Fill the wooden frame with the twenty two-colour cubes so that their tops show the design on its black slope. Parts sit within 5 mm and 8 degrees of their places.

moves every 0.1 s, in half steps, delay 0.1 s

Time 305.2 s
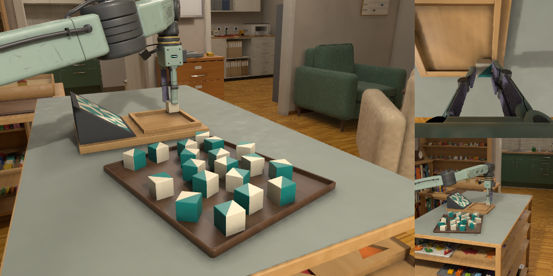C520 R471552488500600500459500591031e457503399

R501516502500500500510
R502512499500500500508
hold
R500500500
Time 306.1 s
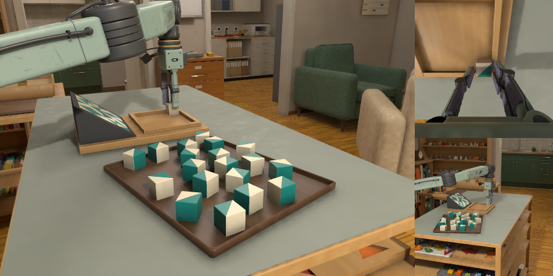C520 R472550488500600501460500592039e457502399

R512472467500522500500
R520488446500532500500
R526492430500536500500
R528494418498538501500
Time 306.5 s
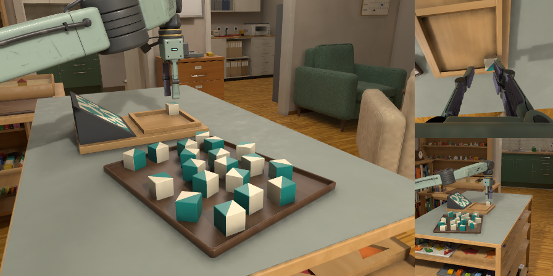C520 R475546480501600501476499597039e463499389

R530498413498536501500
R531500410498536501500
R531500410501538502500
R531500410501538502500
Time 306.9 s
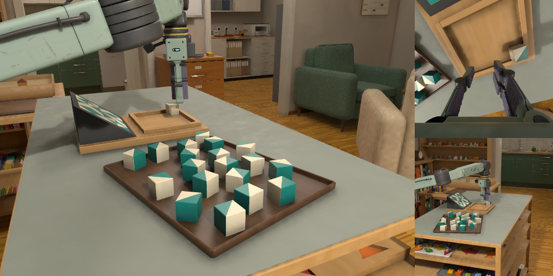C520 R481546460501600501506499600039e470497370

R531500410498538501500
R532500412498536501500
R530500413498536501500
R531500410498538501500
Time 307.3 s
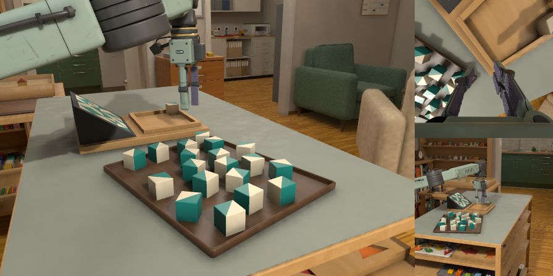C520 R487546444501600501528499596039e473496352

R532500412498538501500
R533500409500538500500
R531500410501538502500
R531504410501538502500
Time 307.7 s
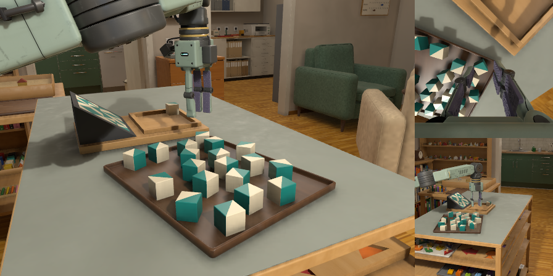C520 R494546423501600501556499583039e472495335

R530508413498536501500
R529518416498536501500
R526526425498536501500
R522528436500534500500
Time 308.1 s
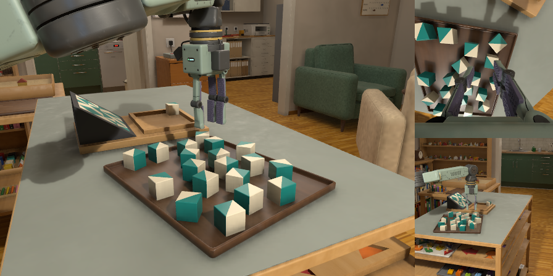C520 R500549406500600500576500565039e469495321

R517522449500530500500
R513514464500522500500
R508508479498514501500
R504504489
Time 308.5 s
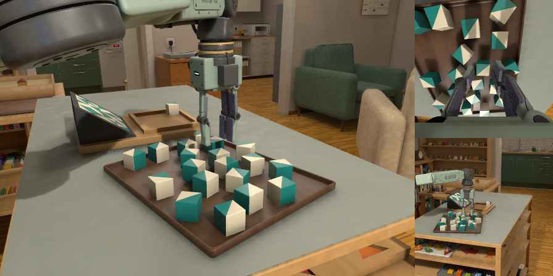C520 R503552398500600500585500552039e467496315

R500502496500502500500
hold
hold
R501514502
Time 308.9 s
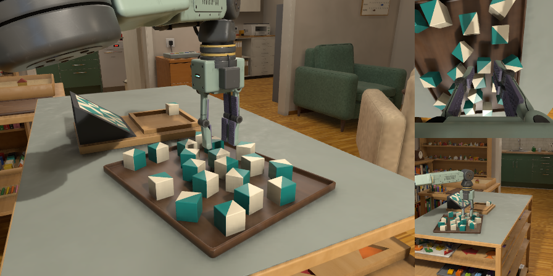C520 R503553397500600500586500551039e467496314

R501526502
R500526500
R500516500
R500508500
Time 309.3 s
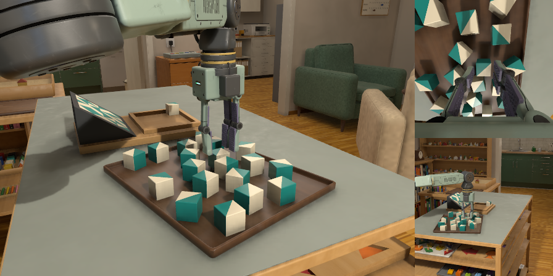C520 R503557397500600500586500551039e468498314

hold
hold
R500498500500500500490
hold
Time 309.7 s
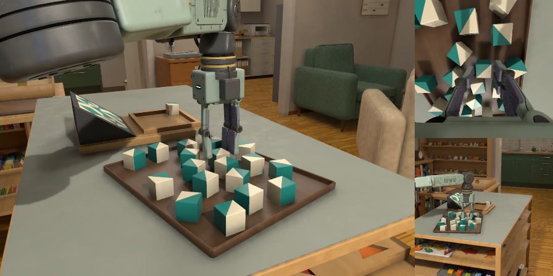C520 R503558397500600500586500551039e468499314

hold
hold
R500500500500500500496
hold
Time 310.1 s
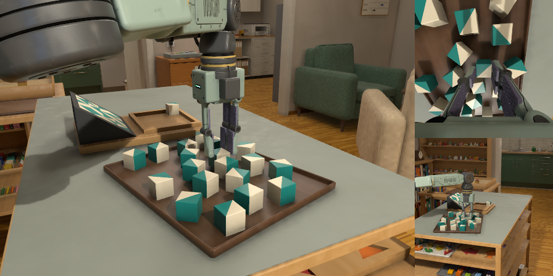C520 R503557397500600500586500551032e468499314

hold
R500484500
R500466500
R500452500
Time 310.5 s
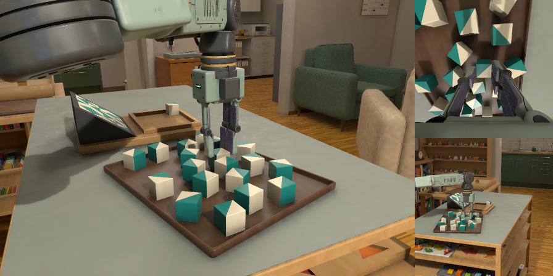C520 R503554397500600500586500551031e467497314

R499446503
R493448518500502500500
R486454539
R477466562498504501500
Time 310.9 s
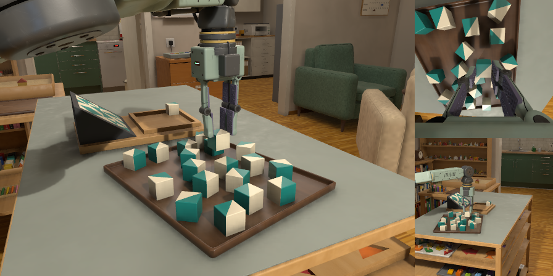C520 R502545400500600501586500551031e467492318

R473478579
R468490592500504500500
R466496598
R463500601502504499500
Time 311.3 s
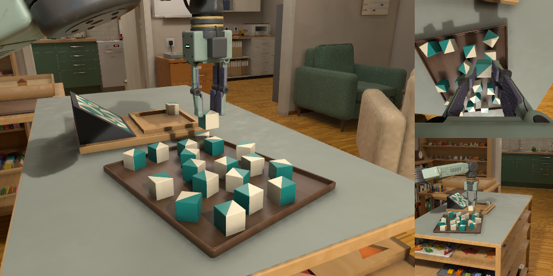C520 R496541419500600500588500548031e470490333

R465500600502504499500
R466500602502504499500
R467500599502504499500
R465500600500504500500
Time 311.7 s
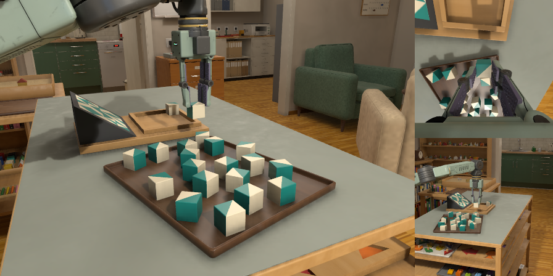C520 R488541440500600500589500546031e471489352

R464500598500504500500
R465500600502504499500
R465500600
R468500592501504497500
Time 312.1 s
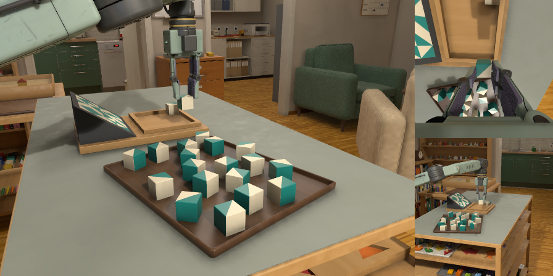C520 R482541458500600500590501544031e468490371

R468502588
R476506571502504499500
R481508556
R487508541
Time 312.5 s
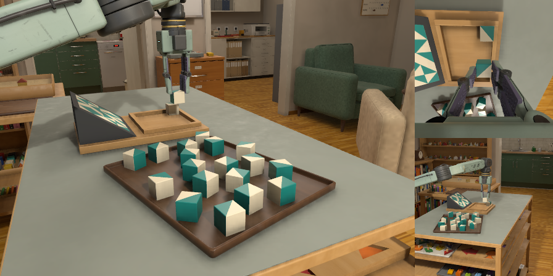C520 R476542474500600500591500541031e462492387

R491508526
R497508512500502500500
R499510503
R500508500
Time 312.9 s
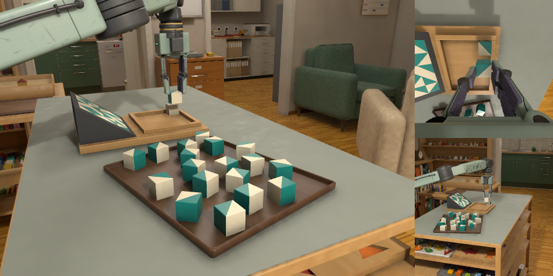C520 R474544479500600500591500540031e460494390

R502506499
hold
hold
hold
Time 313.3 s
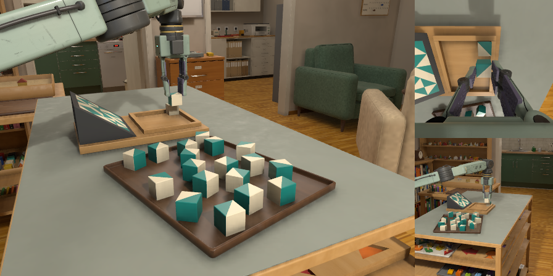C520 R475544479500600500592500540031e461494390

hold
R500512500
R500522500
R499528503
R497524508
R497520508
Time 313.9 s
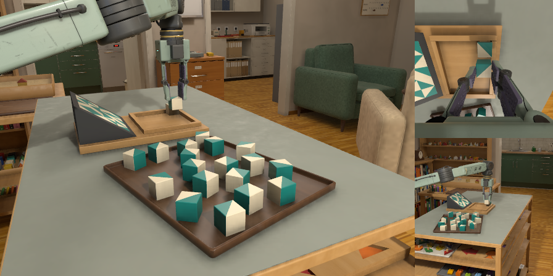C520 R475549479500600500592500540031e461496390

R500518504
R503512501
R503508501
R503510501
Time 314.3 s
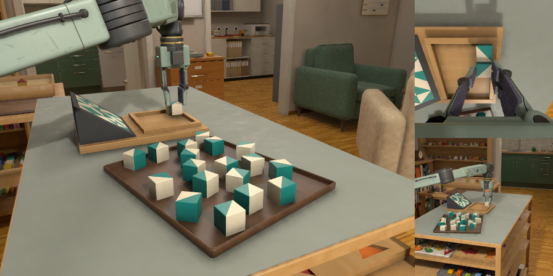C520 R475552480500600500592500540031e461498391

R501514502500500500510
R500512500500500500508
hold
hold
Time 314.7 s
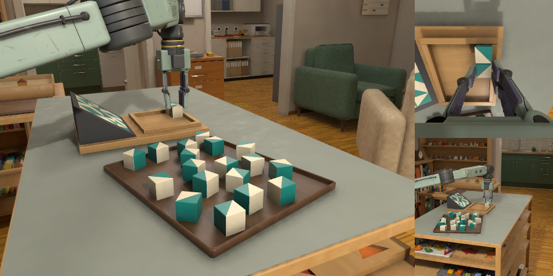C520 R475554480500600500592500540039e462499391

hold
hold
R500478500
R501458497
R505456482500506500500
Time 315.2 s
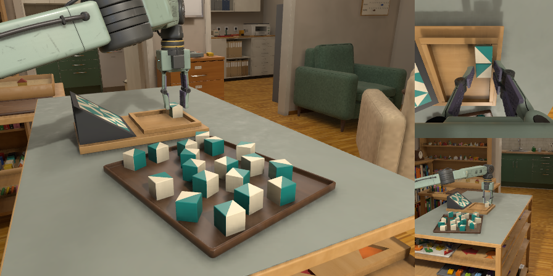C520 R475552480500600500592500540040e461497391

R513472459500514500500
R523488433500520500500
R529492416500522500500e531476415
R532496403500524500500
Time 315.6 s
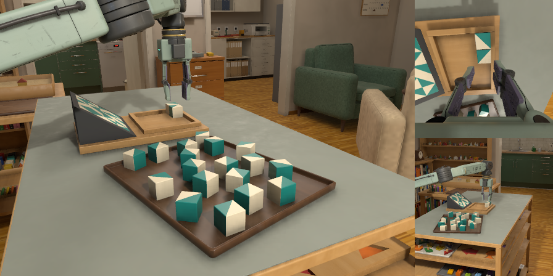C520 R478546471500600500595500531039e466493379

R533498396500524500500
R534500393498524501500
R534500393499522503500
R535500395499522503500
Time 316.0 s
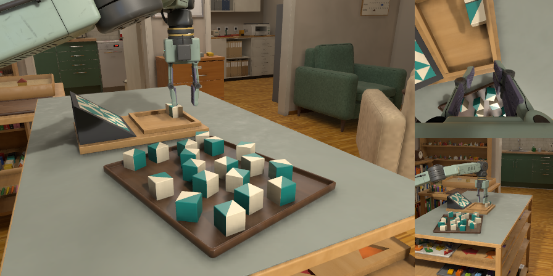C520 R485546450501600500599499514039e470489357

R535500395498522501500e512516401
R533500396498522501500e508520407
R537500394498524501500
R536498397500524500500
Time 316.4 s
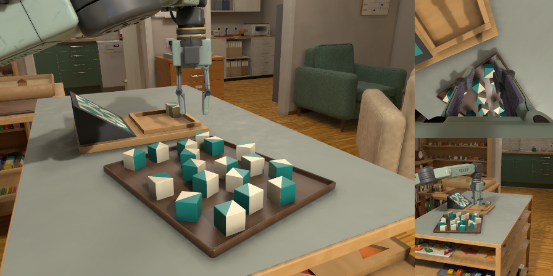C520 R492546428500600501600500499040e471491337

R535500395500524500500
R533500396498522501500
R536500393498522501500
R536500393498522501500
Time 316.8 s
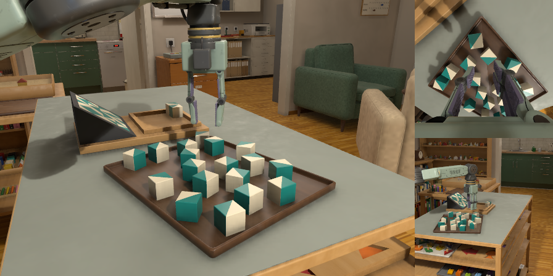C520 R500546403501600501598500480039e467490319

R534504398498522501500
R532516403498524501500
R529526411500524500500
R525530422500522500500
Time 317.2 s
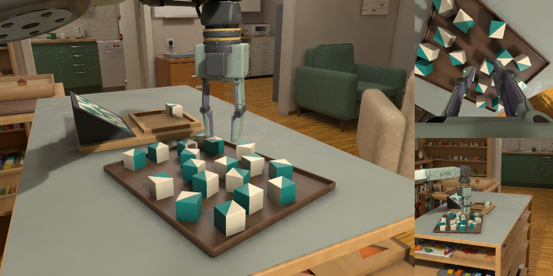C520 R506548386500600500594500466039e461492305

R519526439500518500500
R514518461500512500500
R509512474498508501500
R503504488
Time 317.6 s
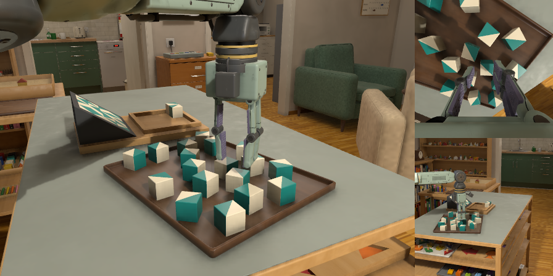C520 R510553374500600501589500455040e458494299

hold
R500500500
hold
R500502500
R501514502
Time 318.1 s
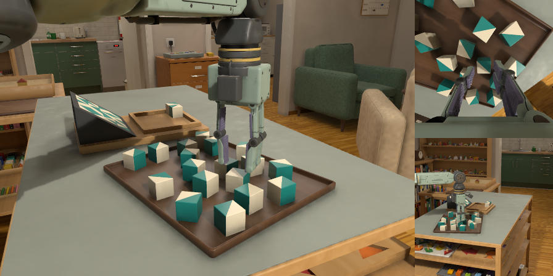C520 R510553373500600500589500454039e458494299

R501526502
R500526500
R500516500
hold
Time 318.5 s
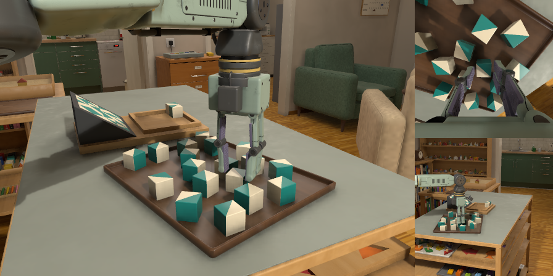C520 R510557373500600500589500455040e459496299

hold
hold
R500500500500500500489
hold
hold
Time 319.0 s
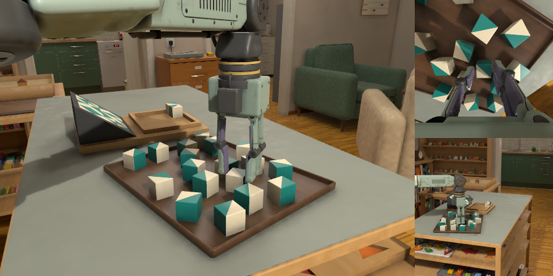C520 R510557373500600500589500455036e459496299

hold
hold
R500500500500500500496
hold
